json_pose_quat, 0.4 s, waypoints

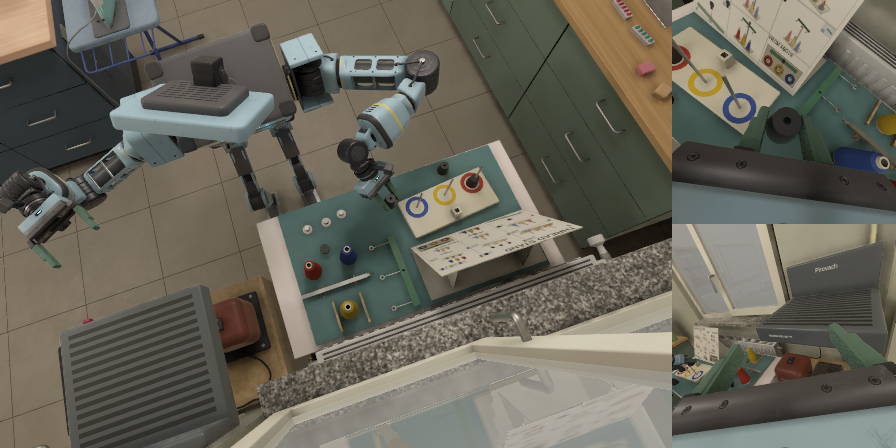R 418 -440 1218, 88 48 -7, 47 -88 -2, 110. L 508 345 943, 62 34 -71, 49 -87 1, 38. Base. Camera 858 123 2037, -30 4 -95, 35 94 -7
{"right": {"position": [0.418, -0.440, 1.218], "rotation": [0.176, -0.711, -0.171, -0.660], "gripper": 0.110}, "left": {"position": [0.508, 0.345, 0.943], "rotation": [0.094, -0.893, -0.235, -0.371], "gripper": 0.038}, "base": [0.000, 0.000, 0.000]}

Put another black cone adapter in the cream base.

{"right": {"position": [0.418, -0.439, 1.218], "rotation": [0.176, -0.711, -0.171, -0.659]}, "left": {"position": [0.510, 0.435, 0.968], "rotation": [0.097, -0.892, -0.238, -0.373], "gripper": 0.029}}
